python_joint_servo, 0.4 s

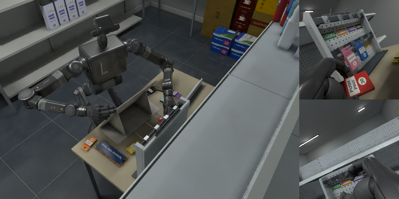R joints 54 81 -49 120 43 7 103, 490 -212 339, 28 94 -17, 86 -17 48, 34, tips 15 22 125, 24 71 125, 6 72 126, -10 41 66, -21 39 59. L joints 35 47 -41 110 39 -25 27, 550 127 80, 42 -46 -78, -74 33 -59, 45, tips 15 -15 124, 23 -75 125, 7 -75 125, -10 -43 56, -22 -42 50. Torso joints 231. Base. Camera 1291 -575 1279, -56 42 -71, 61 80 0
right.servo_j([0.950, 1.418, -0.847, 2.091, 0.749, 0.126, 1.799])
right.gripper.move(0.034)
right.move_thumb(0.015, 0.022, 0.125)
right.move_index(0.024, 0.071, 0.125)
right.move_middle(0.006, 0.072, 0.126)
right.move_ring(-0.010, 0.041, 0.066)
right.move_little(-0.021, 0.039, 0.059)
left.servo_j([0.613, 0.826, -0.715, 1.918, 0.689, -0.444, 0.476])
left.gripper.move(0.045)
left.move_thumb(0.015, -0.015, 0.124)
left.move_index(0.023, -0.075, 0.125)
left.move_middle(0.007, -0.075, 0.125)
left.move_ring(-0.010, -0.043, 0.056)
left.move_little(-0.022, -0.042, 0.050)
torso.move(0.231)
base.move(0.000, 0.000, 0.000)

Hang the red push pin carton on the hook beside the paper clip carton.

right.servo_j([1.199, 1.268, -0.970, 2.202, 0.937, -0.333, 1.729])
right.move_little(-0.021, 0.040, 0.059)
left.servo_j([0.576, 0.951, -0.719, 1.913, 0.665, -0.069, 0.352])
left.gripper.move(0.030)
left.move_thumb(0.016, -0.027, 0.123)
left.move_index(0.023, -0.070, 0.125)
left.move_middle(0.007, -0.069, 0.124)
left.move_ring(-0.010, -0.042, 0.056)
left.move_little(-0.021, -0.041, 0.051)
